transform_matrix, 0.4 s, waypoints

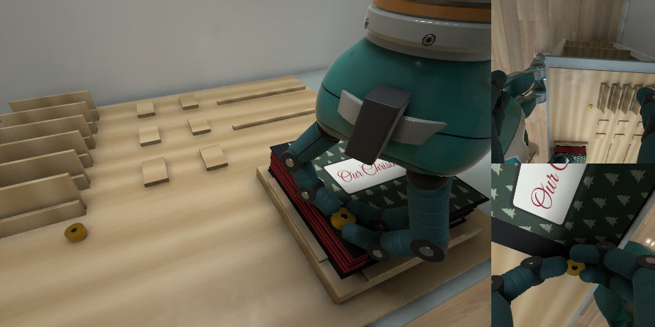R 265 -154 66, 0 0 -100, -90 -44 0, 5, tips 0 -14 129, 12 5 129, -12 13 130. L 289 343 354, 1 0 -100, 100 0 1, 126, tips 0 75 145, 12 -74 147, -12 -74 147. Base. Head -22 42. Camera 186 -31 242, 69 -28 -67, -37 -93 0
right matrix: 0.435 -0.900 0.002 0.265 -0.900 -0.435 0.005 -0.154 -0.003 -0.004 -1.000 0.066; gripper: 0.005; thumb: 0.000 -0.014 0.129; index: 0.012 0.005 0.129; middle: -0.012 0.013 0.130
left matrix: -0.004 1.000 0.009 0.289 1.000 0.004 0.002 0.343 0.002 0.009 -1.000 0.354; gripper: 0.126; thumb: 0.000 0.075 0.145; index: 0.012 -0.074 0.147; middle: -0.012 -0.074 0.147
base: 0.000 0.000 0.000
head: -0.384 0.734

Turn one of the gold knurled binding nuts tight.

right matrix: 0.148 -0.989 0.004 0.265 -0.989 -0.148 0.005 -0.155 -0.004 -0.004 -1.000 0.066; gripper: 0.000; thumb: 0.000 -0.005 0.124; index: 0.012 0.000 0.127; middle: -0.012 0.003 0.126
left matrix: -0.004 1.000 0.010 0.289 1.000 0.004 0.003 0.343 0.003 0.010 -1.000 0.354
head: -0.382 0.733
